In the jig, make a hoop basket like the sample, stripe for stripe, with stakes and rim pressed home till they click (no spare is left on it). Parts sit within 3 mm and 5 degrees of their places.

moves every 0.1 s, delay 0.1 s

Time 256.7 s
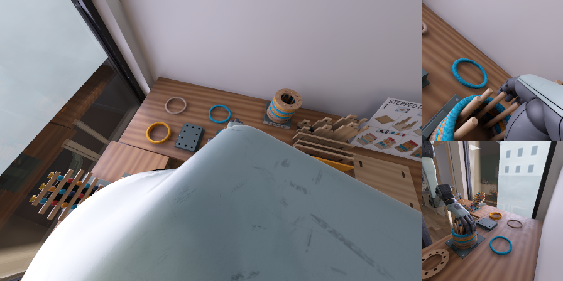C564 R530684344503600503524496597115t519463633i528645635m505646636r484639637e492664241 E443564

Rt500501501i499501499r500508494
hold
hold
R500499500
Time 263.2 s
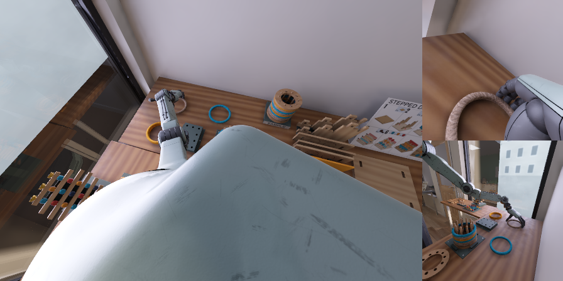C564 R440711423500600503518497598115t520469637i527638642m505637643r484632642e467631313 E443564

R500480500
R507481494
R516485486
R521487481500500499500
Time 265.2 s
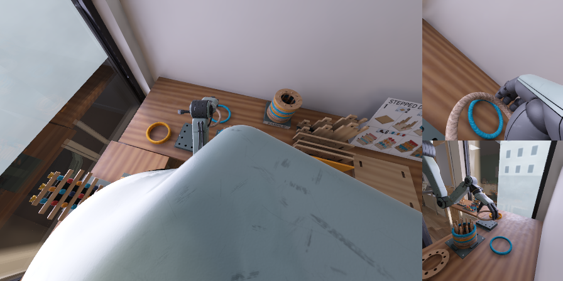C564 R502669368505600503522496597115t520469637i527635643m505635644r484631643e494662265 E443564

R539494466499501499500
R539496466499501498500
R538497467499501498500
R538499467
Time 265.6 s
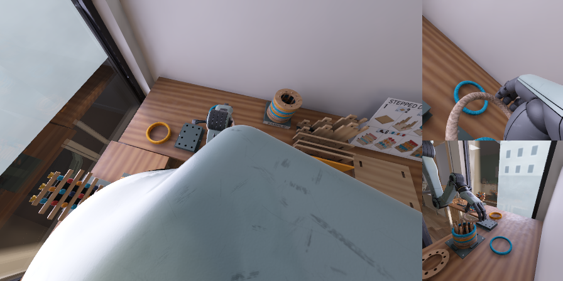C564 R520667353507600503523496597115t520469638i527635643m505635644r484631643e496663255 E443564

R532501472499501499500
R520505483
R509506492499501499500
R503503498
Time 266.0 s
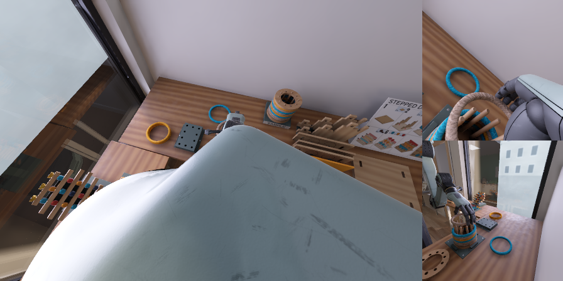C564 R529669345507600502524496597115t520469638i527635643m505635644r484631643e496664249 E443564

R501501500
hold
hold
R500506500501500500500
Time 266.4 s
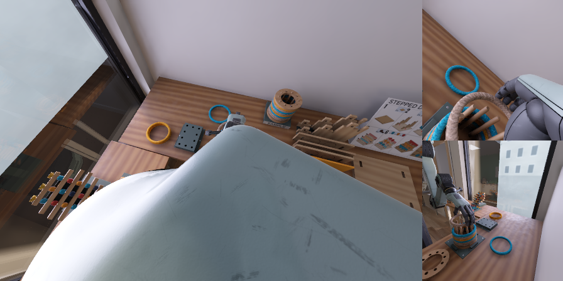C564 R530669345508600502524496597115t520469638i527635643m505635644r484631643e496664249 E443564

R500512499502500500500
R500513499
R500512499
R500515500t500501500i500498501m500499501r500499501
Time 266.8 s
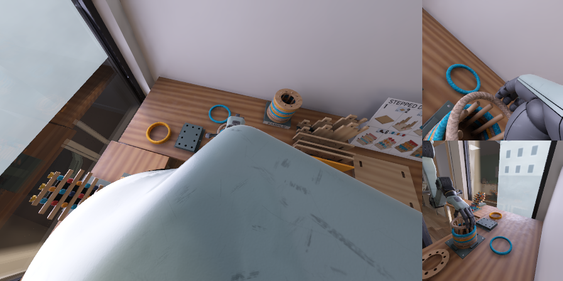C564 R530674345508600504524494597115t520469638i527635643m505635644r484631643e494664245 E443564

R501520500
R500521500
R500520499
R500513500
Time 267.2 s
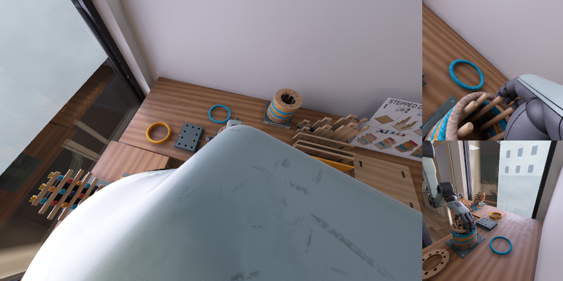C564 R530683344508600504524495597115t520470637i527636643m505635645r484630644e492664241 E443564

R500505500
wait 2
Ri500498501
Ri500499500
R500499500t500499500i500501500m500501500
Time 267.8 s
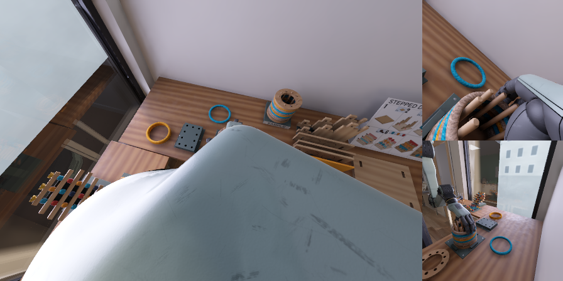C564 R530684344508600504524495597115t520469637i527637643m505635645r484630644e492664240 E443564

Ri500501499m500501499r500501499
Rt500498499i500501499m500502499r500502499
Rt500498499i500501499m500502499
Rt500496498i500503498m500503498r500504498
Rt500495495i500508493m500509493r500509494
Rt500496495i500509492m500510491r500511492
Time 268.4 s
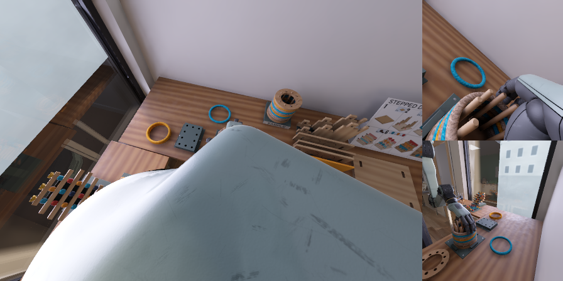C564 R530684344508600504524495597115t520466636i528639641m505638643r484633642e492664240 E443564

Rr500513489
Rr500508493
Rt500501502r500506495
Rt500501503m500501500
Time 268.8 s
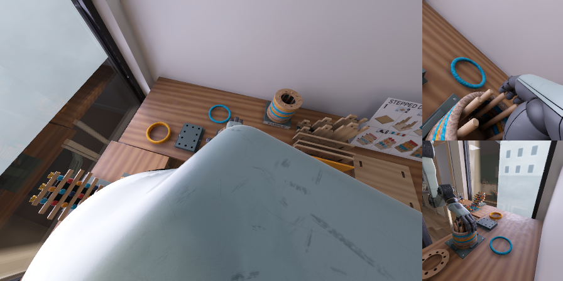C564 R530684344508600504524495597115t520463631i528647634m505647635r484646631e492664240 E443564

hold
R500498500
R500494500
R500489500
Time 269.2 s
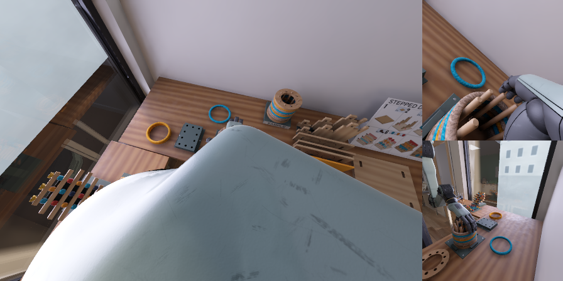C564 R530683344508600504524495597115t520464634i528647634m505648635r484648630e492664241 E443564

R500480500
R500473500
R500474500
R497481501500500501500
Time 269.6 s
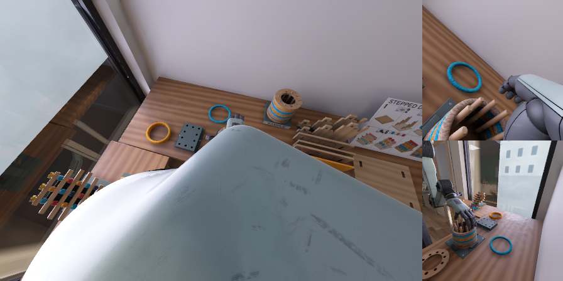C564 R530674344508600504524494597115t520463634i528647634m505648635r484648630e494664246 E443564

R482494504
R466506507
R455513509500499501500
R451515510
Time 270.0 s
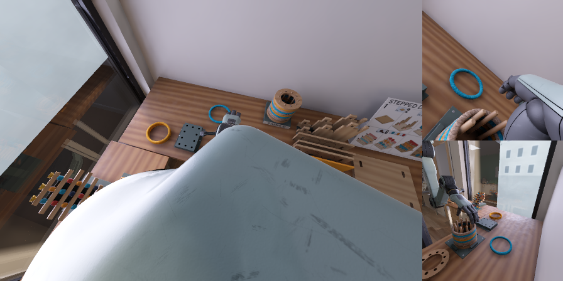C564 R519673347507600504524495597115t520463634i528647634m505648635r484648630e493664244 E443564

R451514510500499501500
R451514511
R451515510499499502500
R451514510
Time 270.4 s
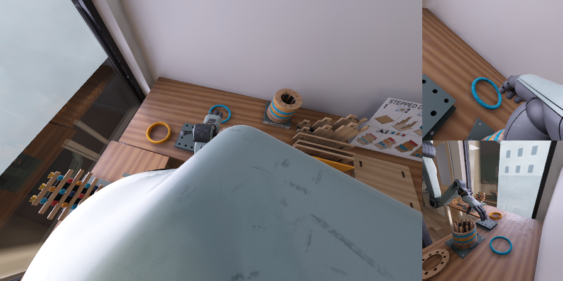C564 R497679351507600503523495597115t520463634i528647634m505648635r484648630e493664244 E443564

R452513511500499502500
R452514511
R451514510500499502500
R451514510
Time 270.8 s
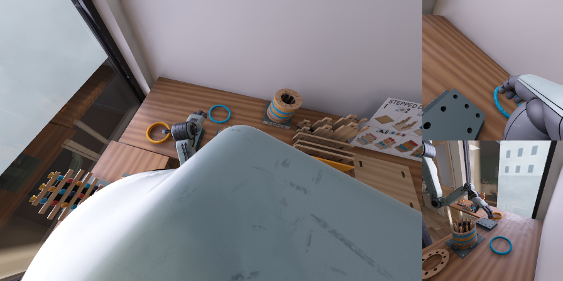C564 R476686356505600503523496597115t520463634i528647634m505648635r484648630e491664249 E443564

R451514510500499502500
R452514510
R452514510500499502500
R452514510
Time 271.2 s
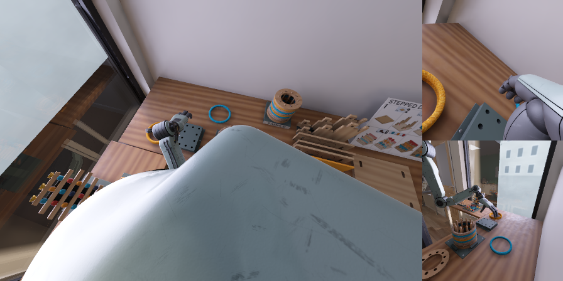C564 R454692360503600502522497598115t520463634i528647634m505648635r484648630e486663256 E443564

R452513511500499502500
R452513511
R453513510500499501500
R456512509500499502500
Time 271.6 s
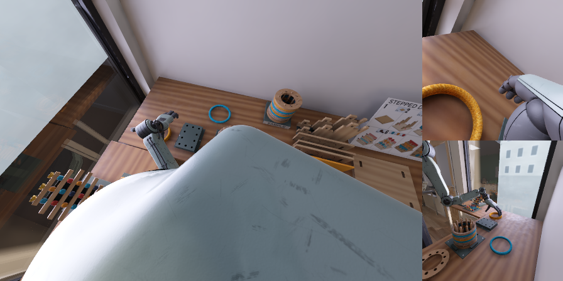C564 R432698365502600502521498598115t520463634i528647634m505648635r484648630e476660266 E443564

R467509507500499502500
R479506504
R491502502
hold
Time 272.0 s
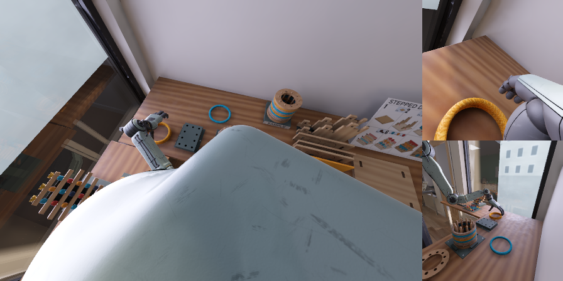C564 R419702367501600502520498598115t520463634i528647634m505648635r484648630e471658270 E443564

hold
R500500500
R500502500
R500508499
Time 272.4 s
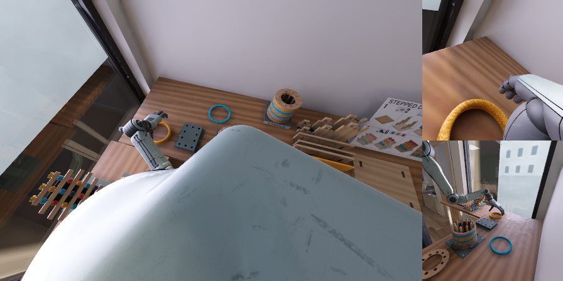C564 R419702367500600502520498598115t520463634i528647634m505648635r484648630e471658270 E443564

R500515498
R500516499
R501513500
R501507500
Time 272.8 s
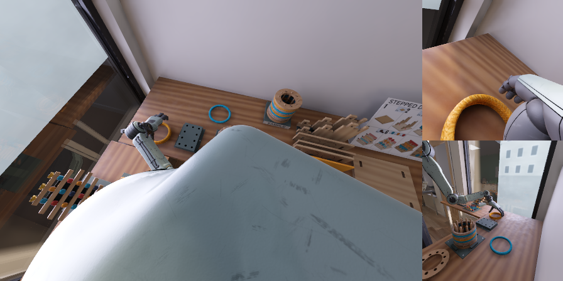C564 R419708367500600502520498598115t520463634i528647634m505648635r484648630e471658269 E443564

hold
hold
Rt499502501i500499501m500498501r500498501
Rt500506503i500495504m500494504r500495504
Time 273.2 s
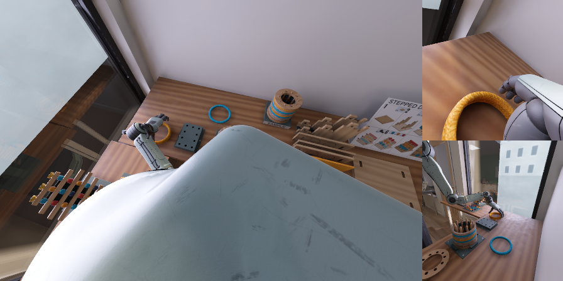C564 R419709367500600502520498598115t520464634i528647634m505648635r484648630e471658269 E443564

Rt500510505i500492507m500491507r500492507
Rt500506505i500489508m500489508r500490508
Rt500497498i500489508m500489508r500489508
R500501500t500496497i500499500m500500499r500495504
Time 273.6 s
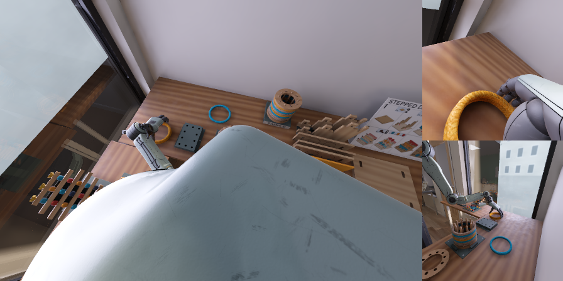C564 R419708367500600502520498598115t520468637i528639641m505638643r484637639e471658269 E443564

Rt500499498
R499501499499500500500t500503502i500500499m500502498r499500500
R500500500t500504503i500498501m500499501r500497501
hold
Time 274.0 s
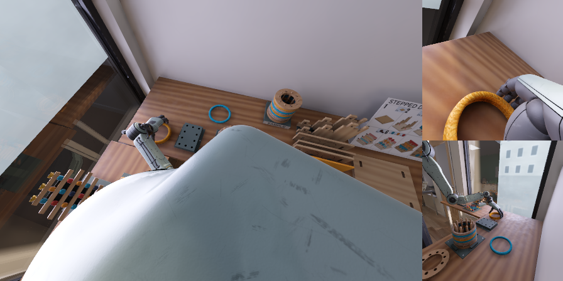C564 R419709367500600501520498598115t520468637i528638641m505638642r484635641e471658269 E443564

R500500500
hold
hold
R500497500
R500492500
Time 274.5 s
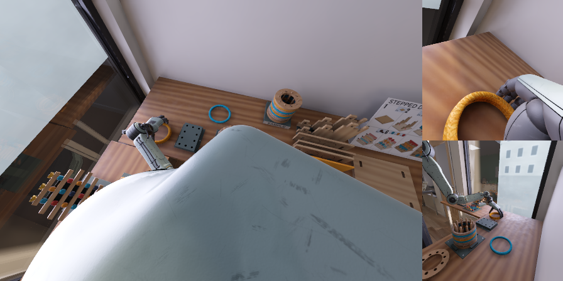C564 R419708367500600502520498598115t520469637i528638641m505638642r484633642e471658269 E443564

R500485500
R503480500
R517479497
R534481493500500499500
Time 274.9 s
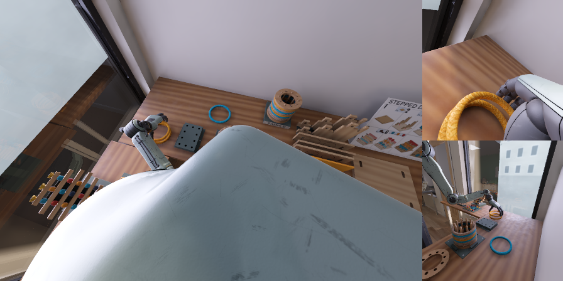C564 R422700366500600502520498598115t520469637i528637641m505638642r484633642e473659268 E443564

R544481490i500498501r500500501
R547479490500501499500
R548479490
R548480490500501498500t500501500m500499501r500499500
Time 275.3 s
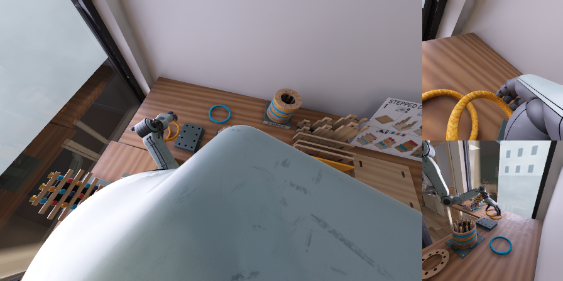C564 R442691362501600502520498598115t520469637i528637642m505637642r484633642e482662260 E443564

R548480490
R548479490499501498500
R548479490i500498501
R548479491500501498500
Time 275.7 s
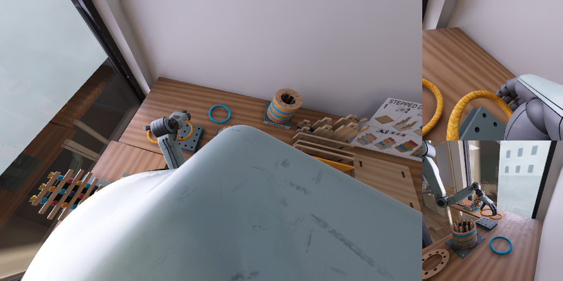C564 R464682358503600502521498598115t520470637i528637642m505637643r484632642e488663254 E443564

R548479491
R548479491500501498500
R548480490
R548482490
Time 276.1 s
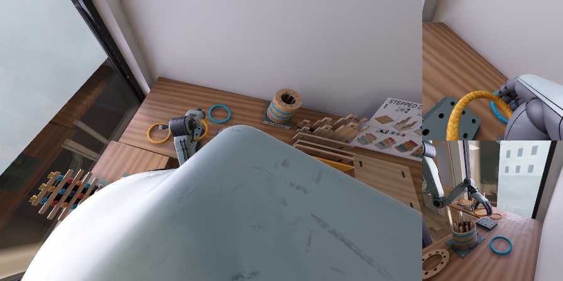C564 R485673353504600502522497597115t520470637i528636642m505637643r484632642e492664251 E443564

R550486490500501498500
R551491490
R551495490500501498500t499501500m500499500
R551496489
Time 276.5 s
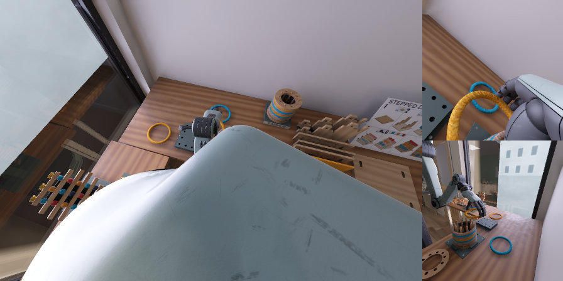C564 R508668349506600503523496597115t520470637i528636642m505637643r484632642e494664249 E443564

R551497489500501498500
R547498491i499497501r500499501
R533502494499501498500
R518506496
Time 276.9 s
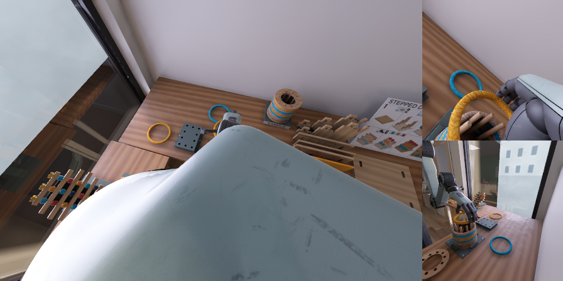C564 R527668345507600502524496597115t519472638i527636642m505636643r484631643e496664250 E443564

R507504498500501499500
hold
R500500500
hold
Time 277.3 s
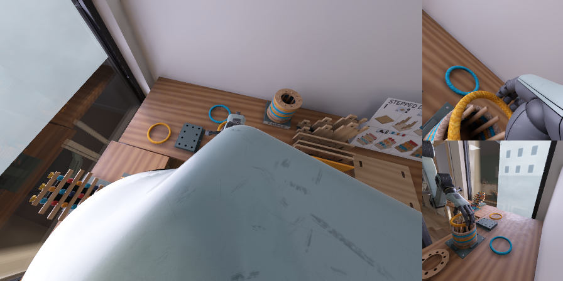C564 R530669344508600502524496597115t519472638i527636642m505636643r484631643e496664249 E443564

R500501501500500499500
R499507500500500497500
R498513499499500495500
R498514499499500496500
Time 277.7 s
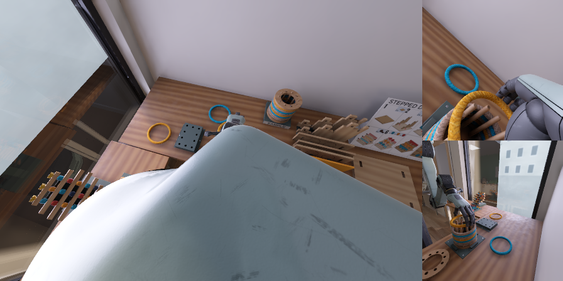C564 R529672344512599501524496597115t519472638i527635642m505636643r484631643e495664246 E443564

R499513500
R500517500
R500521500
R500515500
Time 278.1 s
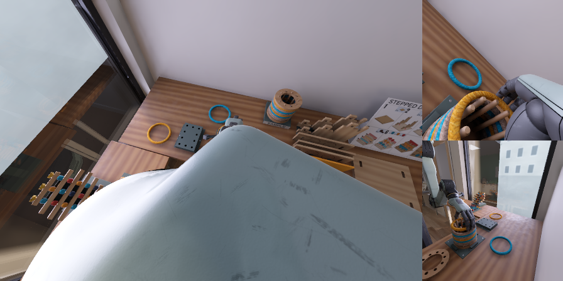C564 R529679344513599501524496597115t519472638i527635642m505636643r484631643e493664242 E443564

hold
hold
hold
Rt500499500i500499501
R500499500t499500500i500501500
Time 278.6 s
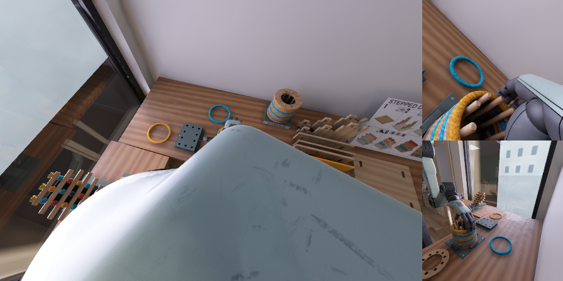C564 R529681344513599501524496597115t519471638i527636642m505636643r484631643e493664241 E443564

Rt500499500m500501500r500501500
Ri500501499m500501499r500501499
Rt500498499i500501498m500502498r500502499
Rt500498499i500502498m500502498r500502498
Rt500494497i500505496m500506496r500506496
Rt500494495i500509494m500510493r500509494
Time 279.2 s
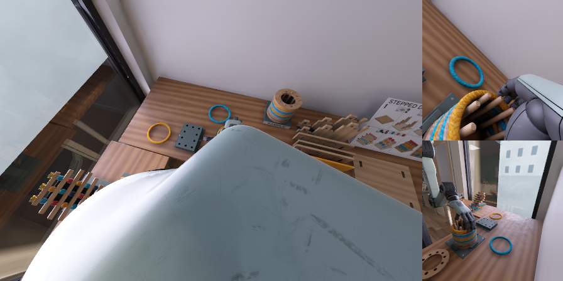C564 R529681344513599501524495597115t519469637i527638640m505638641r484633642e493664241 E443564

Ri500508494r500512491
Rt500499499r500511491
hold
hold
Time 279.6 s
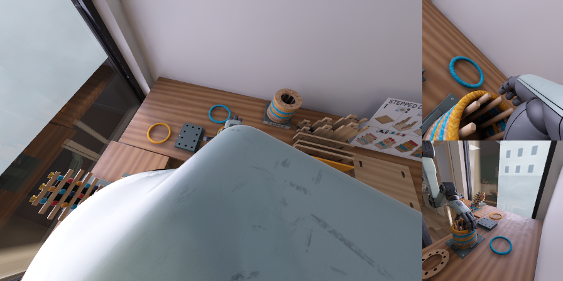C564 R529681344513599501524495597115t519463633i527646634m505647635r484646632e493664241 E443564

hold
R500499500
R500496500
R500492500
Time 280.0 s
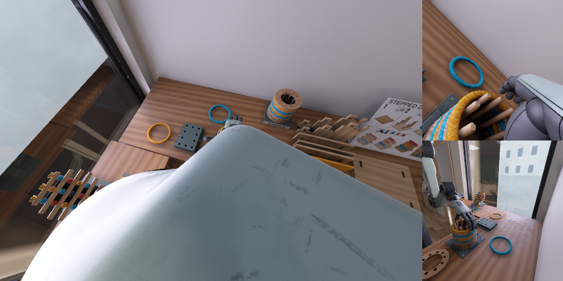C564 R529680344513599501524495597115t519464634i527647634m505648635r484648630e493664242 E443564

R500484500
R500473500
R509478497500501501500t500499497i500503498m500502498r500502498
R526500491500504502500
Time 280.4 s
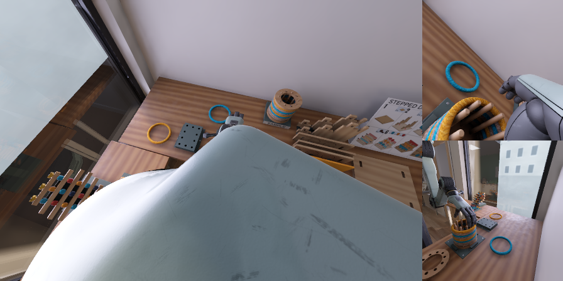C564 R531671344513599502525495597115t519463633i527647634m505648634r484648630e495664247 E443564

R539517487500507503500
R543523485501508503500
R544527484501508503500
R542532485500507503500
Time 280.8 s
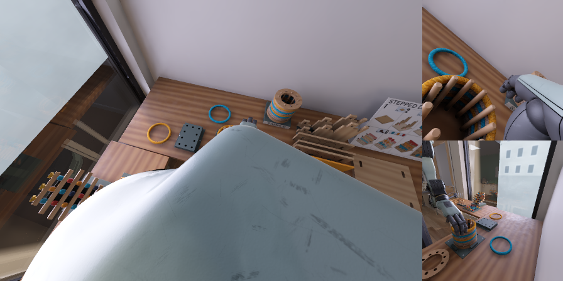C564 R549681338508600501535496593115t519463631i527650632m505650633r484650628e495664245 E443564

R540534486500507502500
R539535487500507502500
R538535486501507502500
R538534486501506502500
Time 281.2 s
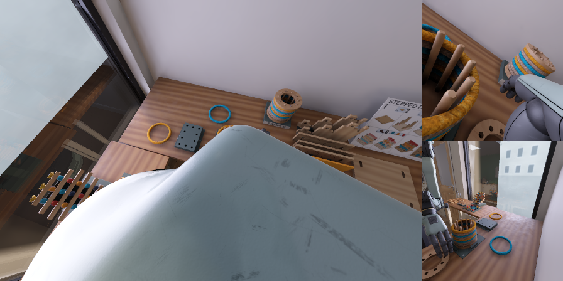C564 R566696332503600501545498589115t519463631i527650632m505650633r484650628e496664245 E443564

R532528489500505501500
R523520493500504500500
R512511496500503500500
R504504498
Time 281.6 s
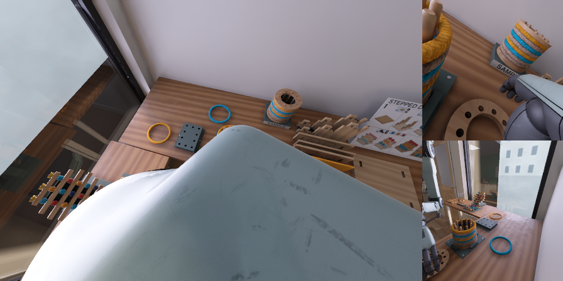C564 R577705328500600501550499586115t519463631i527650632m505650633r484650628e499664247 E443564

hold
hold
R499509501
R499517501
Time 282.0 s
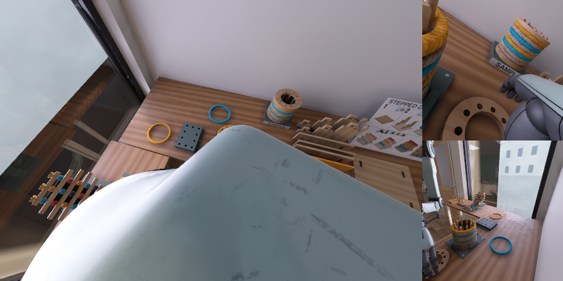C564 R577707328501600501551498586115t519463631i527650632m505650633r484650628e498664247 E443564

R499517501
R499513500
R500507499
hold
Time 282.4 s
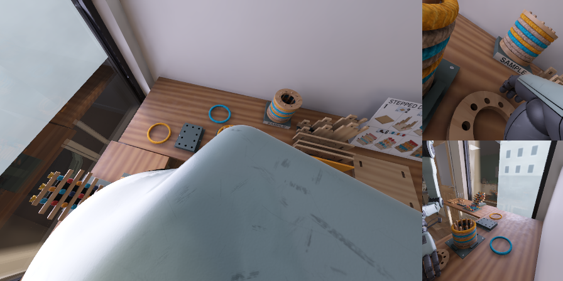C564 R577713328501600501551499586115t519463631i527650632m505650633r484650628e498664246 E443564

R500500500
Rt501501503i500497502m500498502r500499501
Rt500505506i500494505m500495505r500496504
Rt500509507i500491508m500492507r500492507
Rt500511507i500489508m500490508r500490509
